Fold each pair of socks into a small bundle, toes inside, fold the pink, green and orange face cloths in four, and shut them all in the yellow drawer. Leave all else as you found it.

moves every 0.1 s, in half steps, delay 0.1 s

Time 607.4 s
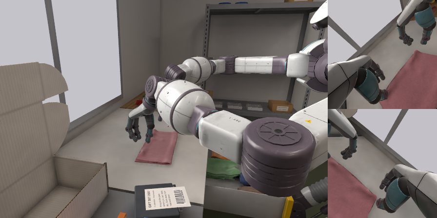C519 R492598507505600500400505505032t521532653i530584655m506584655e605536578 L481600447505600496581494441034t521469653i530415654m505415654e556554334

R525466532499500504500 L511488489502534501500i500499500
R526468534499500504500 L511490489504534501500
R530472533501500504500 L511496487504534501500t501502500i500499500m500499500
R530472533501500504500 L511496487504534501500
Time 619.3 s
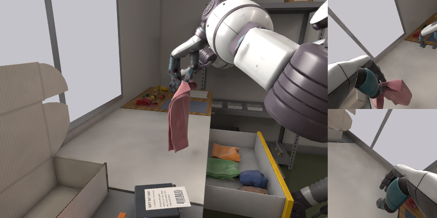C519 R526573536490600500401490505032t521532653i530584655m506584655e650528604 L522538443500600501592501461000t519449651i530430654m506430654e559519322

L514500482498476499500
L511500487498484501500
L505498495500492500500
L501500498
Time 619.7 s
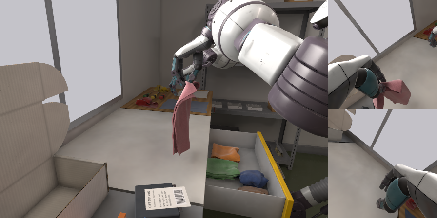C519 R526573536490600500401490505032t521532653i530584655m506584655e650527604 L524538440500600500596500472000t518449651i530430654m506430654e559517322

hold
L500500500498500501500
hold
hold
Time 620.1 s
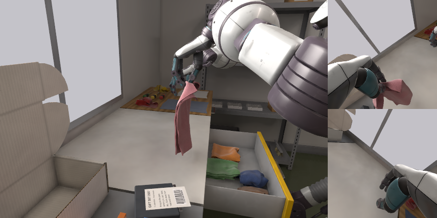C519 R526573536490600500401490505032t521532653i530584655m506584655e650527604 L524538440500600500596500472000t518449651i530430654m506430654e559517322

hold
hold
hold
hold
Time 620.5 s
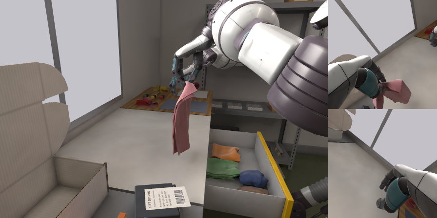C519 R526573536490600500401490505032t521532653i530584655m506584655e650527604 L524538440500600500596500472000t518449651i530430654m506430654e559517322

hold
hold
hold
hold
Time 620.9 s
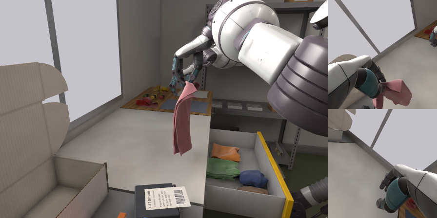C519 R526573536490600500401490505032t521532653i530584655m506584655e650527604 L524538440500600500596500472000t518449651i530430654m506430654e559517322

hold
hold
hold
hold
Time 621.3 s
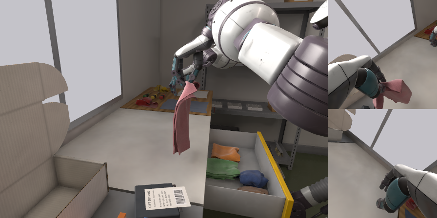C519 R526573536490600500401490505032t521532653i530584655m506584655e650527604 L524538440500600500596500472000t518449651i530430654m506430654e559517322

hold
hold
hold
hold
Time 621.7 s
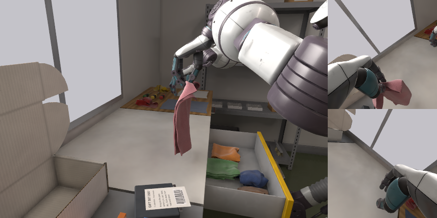C519 R526573536490600500401490505032t521532653i530584655m506584655e650527604 L524538440500600500596500472000t518449651i530430654m506430654e559517322

hold
hold
hold
hold
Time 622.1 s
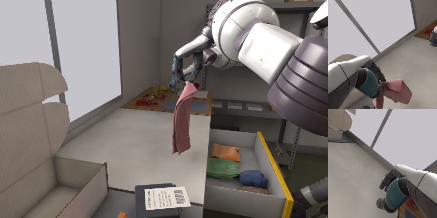C519 R526573536490600500401490505032t521532653i530584655m506584655e650527604 L524538440500600500596500472000t518449651i530430654m506430654e559517322

hold
hold
hold
hold
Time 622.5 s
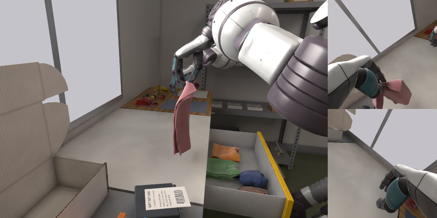C519 R526573536490600500401490505032t521532653i530584655m506584655e650527604 L524538440500600500596500472000t518449651i530430654m506430654e559517322

hold
hold
hold
B494500500
B482500500
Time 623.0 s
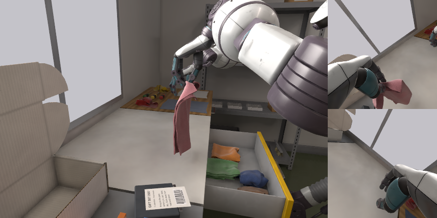C519 R526573536490600500401490505032t521532653i530584655m506584655e650527603 L524538440500600500596500472000t518449651i530430654m506430654e560517322

B467500500
B453500500
B442500500
B436500500
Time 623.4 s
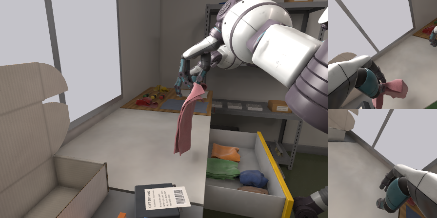C519 R539574533491600500401491505032t521532653i530584655m506584655e666527600 L537539437500600500596500472000t518449651i530430654m506430654e576517318

B435500500
B439500500
B446500500
B457500500
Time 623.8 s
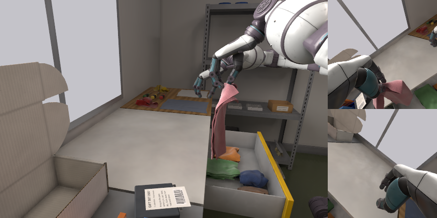C519 R567573526490599501401490505032t521532653i530584655m506584655e691527594 L565538430499600500596500472000t518449651i530430654m506430654e600517312

B471500500
B487500500
hold
hold
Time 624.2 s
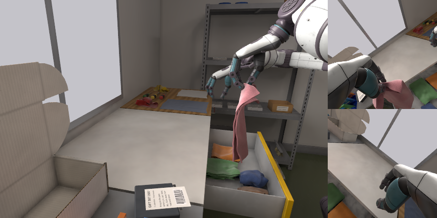C519 R576572524490599501401490505032t521532653i530584655m506584655e698527592 L574537428499600500596501472000t518449651i530430654m506430654e607517310

hold
hold
hold
hold
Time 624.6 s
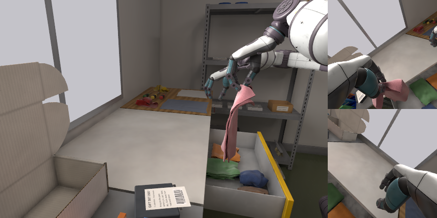C519 R574573525490600500401490505032t521532653i530584655m506584655e698527592 L572538428500600500596500472000t518449651i530430654m506430654e607517310

hold
hold
hold
hold
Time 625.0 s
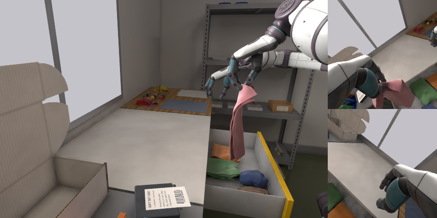C519 R574573525490600500401490505032t521532653i530584655m506584655e698527592 L572538428500600500596500472000t518449651i530430654m506430654e607517310

hold
hold
hold
hold
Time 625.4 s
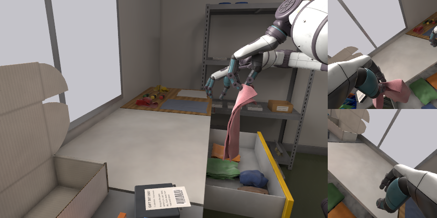C519 R574573525490600500401490505032t521532653i530584655m506584655e698527592 L572538428500600500596500472000t518449651i530430654m506430654e607517310

hold
hold
hold
hold
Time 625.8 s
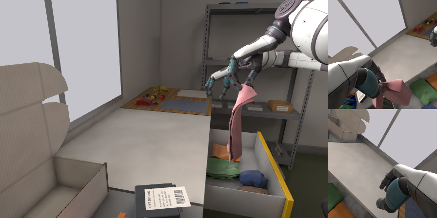C519 R574573525490600500401490505032t521532653i530584655m506584655e698527592 L572538428500600500596500472000t518449651i530430654m506430654e607517310

hold
hold
hold
hold
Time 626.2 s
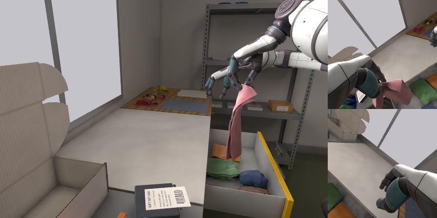C519 R574573525490600500401490505032t521532653i530584655m506584655e698527592 L572538428500600500596500472000t518449651i530430654m506430654e607517310

hold
hold
hold
hold
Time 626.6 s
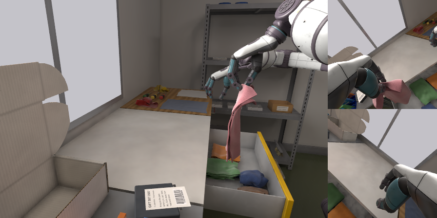C519 R574573525490600500401490505032t521532653i530584655m506584655e698527592 L572538428500600500596500472000t518449651i530430654m506430654e607517310

hold
hold
hold
hold
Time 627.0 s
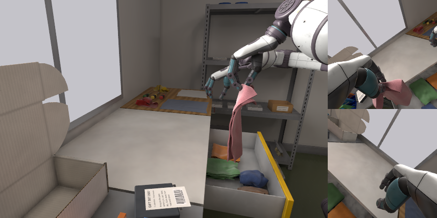C519 R574573525490600500401490505032t521532653i530584655m506584655e698527592 L572538428500600500596500472000t518449651i530430654m506430654e607517310

hold
hold
hold
hold
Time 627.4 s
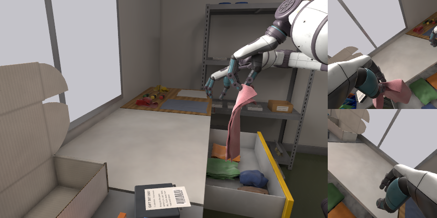C519 R574573525490600500401490505032t521532653i530584655m506584655e698527592 L572538428500600500596500472000t518449651i530430654m506430654e607517310

hold
hold
hold
hold
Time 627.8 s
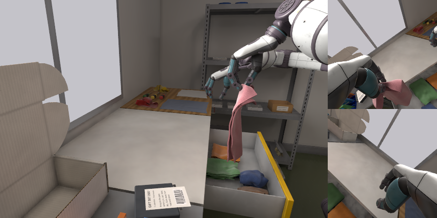C519 R574573525490600500401490505032t521532653i530584655m506584655e698527592 L572538428500600500596500472000t518449651i530430654m506430654e607517310

hold
hold
hold
hold
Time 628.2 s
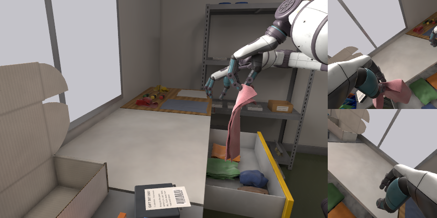C519 R574573525490600500401490505032t521532653i530584655m506584655e698527592 L572538428500600500596500472000t518449651i530430654m506430654e607517310

hold
hold
hold
hold
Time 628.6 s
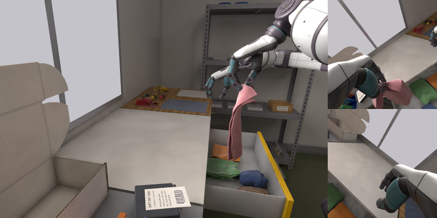C519 R574573525490600500401490505032t521532653i530584655m506584655e698527592 L572538428500600500596500472000t518449651i530430654m506430654e607517310

L499510498
L499522498
L497534497
L495540495
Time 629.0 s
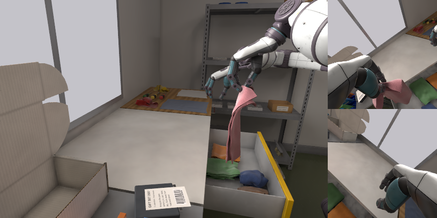C519 R574573525490600500401490505032t521532653i530584655m506584655e698527592 L572541428500600500596500472000t518449651i530430654m506430654e607519309

L497546495
L497548497500498500500
L497548497
L497548497e507516488
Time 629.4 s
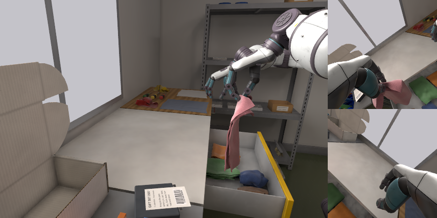C519 R574573525490600500401490505032t521532653i530584655m506584655e698527592 L571550427500600500596500473000t518449651i530430654m506430654e608524308

L497546497
L497546497
L497548497
L495546497
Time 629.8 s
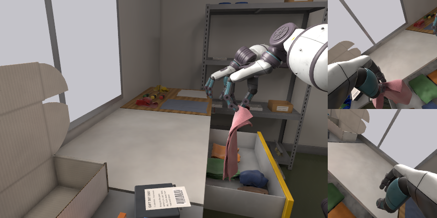C519 R574573525490600500401490505032t521532653i530584655m506584655e698527592 L570559426500600500596500473000t518449651i530430654m506430654e610527306

L498546499
L498546499
L498548499
L498548499e505516495
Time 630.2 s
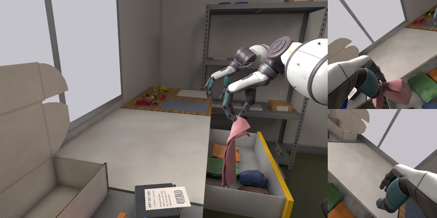C519 R574573525490600500401490505032t521532653i530584655m506584655e698527592 L570569426500600500596500473000t518449651i530430654m506430654e610532305

L498548501
L498546501
L498546501502498501500
L498546501503498503500
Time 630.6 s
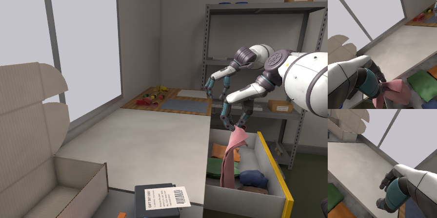C519 R574573525490600500401490505032t521532653i530584655m506584655e698527592 L569578426500600500596500473000t518449651i530430654m506430654e611536304

L494544502502500506500
L488542501502500508500
L479538506503500512500e505516495
L471536506504500515500
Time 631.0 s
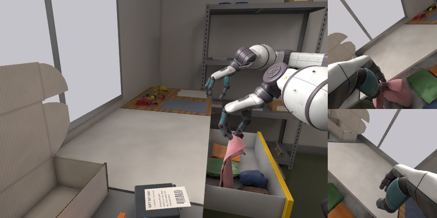C519 R574573525490600500401490505032t521532653i530584655m506584655e698527592 L567588427495600502596506474000t518449651i530430654m506430654e612541304

L471534508505500519500
L475538507505500519500
L479540506506500521500
L481540505506500523500
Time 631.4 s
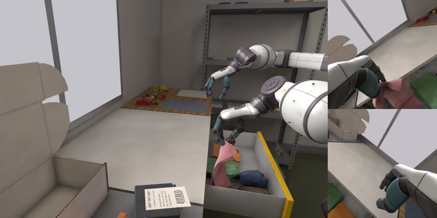C519 R574573525490600500401490505032t521532653i530584655m506584655e698527592 L561594428484599504595517474000t518449651i530430654m506430654e613546304

L486534502505500519500
L490524503506500515500t506479492
L494512502
L500506500501500504500
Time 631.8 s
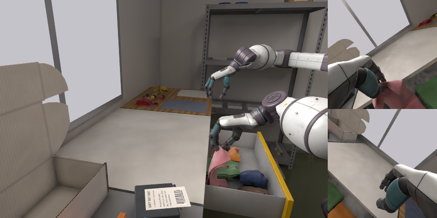C519 R574573525490600500401490505032t521532653i530584655m506584655e698527592 L558600429472596508592529475000t518449651i530430654m506429654e615551303

hold
Lm500509496
hold
hold
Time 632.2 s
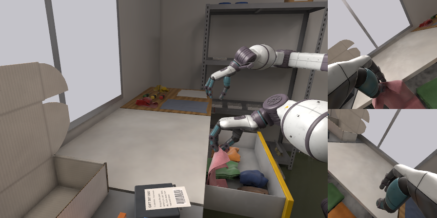C519 R574573525490600500401490505032t521532653i530584655m506584655e698527592 L558600429471596508592530475000t518449651i529430654m506429654e615551303

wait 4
L496506501502500506500e500500500
L494514502503500512500
L492522502505500517500
L490528503506500521500
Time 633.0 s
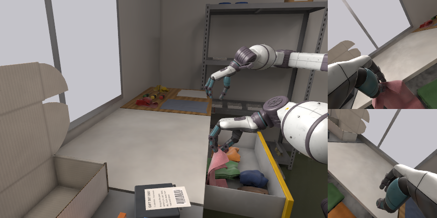C519 R574573525490600500401490505032t521532653i530584655m506584655e698527592 L557602429467594509591534475000t518449651i529430654m505429654e616553302

L490532503506500521500
L494534502505500519500
L496532501505500517500
L500534500504500514500e510526499
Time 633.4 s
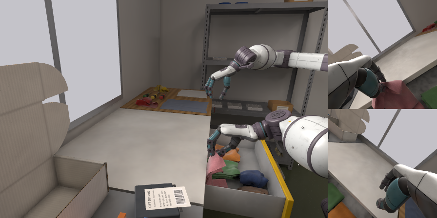C519 R574573525490600500401490505032t521532653i530584655m506584655e698527592 L555608430453588513584548477000t518448651i529430654m505429655e619560302

L500534500503500512500e509522502
L500534500503500512500e509522502
L500536500503500510500
L500536500502500508500
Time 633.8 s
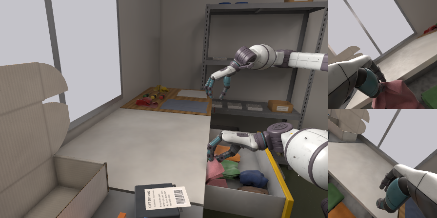C519 R574573525490600500401490505032t521532653i530584655m506584655e698527592 L554614430448584514581554477000t518448651i529430654m505429655e620564302

L500528500
L499520498
L499510498
hold
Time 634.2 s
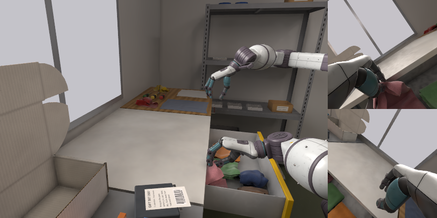C519 R574573525490600500401490505032t521532653i530584655m506584655e698527592 L554619430446583515580556478000t518448651i529430654m505429655e621567303

hold
hold
hold
L502502501499500496500
L506504500498500492500
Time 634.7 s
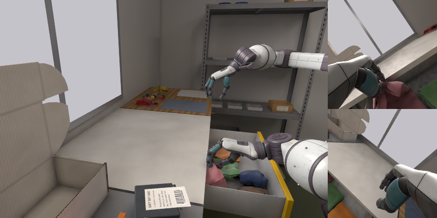C519 R574573525490600500401490505032t521532653i530584655m506584655e698527592 L554619430446583515580556478000t518448651i529430654m505429655e621567303

L510506499496500486500
L512508499495500483500e490482501
L512510499494500479500
L512510499494500479500
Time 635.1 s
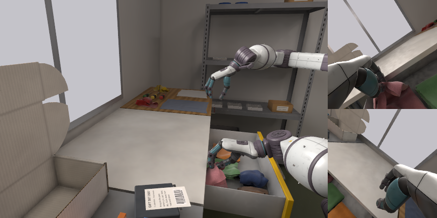C519 R574573525490600500401490505032t521532653i530584655m506584655e698527592 L557621429456589512586546476000t518448651i529430654m505429655e620565303

L512510499494500479500
L512510499494500479500
L512510499494500479500
L512512499494500479500
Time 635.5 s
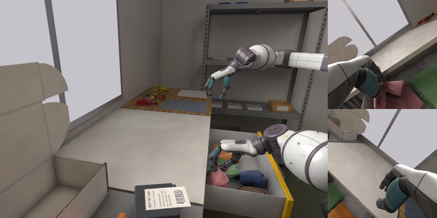C519 R574573525490600500401490505032t521532653i530584655m506584655e698527592 L560624429467594509591534475000t518448651i529430654m505430654e618562304

L512514499495500481500t506479491
L512514499495498481500e488486509
L510514499494500479500
L511516501494500479500
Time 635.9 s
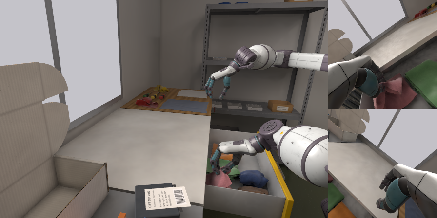C519 R574573525490600501401490505032t521532653i530584655m506584655e698527592 L563627429482598505595519474000t518449651i529430654m505430654e616560305

L509518502494500479500
L506520500494500479500
L504522501495500481500
L506524500495500481500
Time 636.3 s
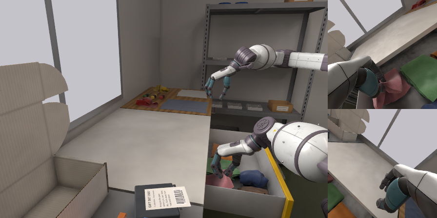C519 R574573525490600500401490505032t521532653i530584655m506584655e698527592 L565631429495600501596506473000t518449651i529430654m505430654e614559308

L506520500496500485500
L502514499497500488500
hold
hold
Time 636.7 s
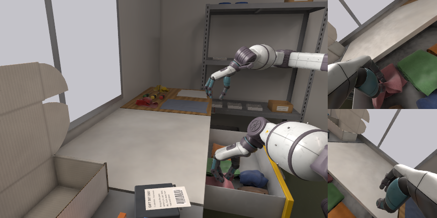C519 R574573525490600500401490505032t521532653i530584655m506584655e698527592 L566635429504600499596496473000t518449651i529430654m505430654e613560310

L500500500
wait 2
L500504500e496494501
L498510501
L494514502
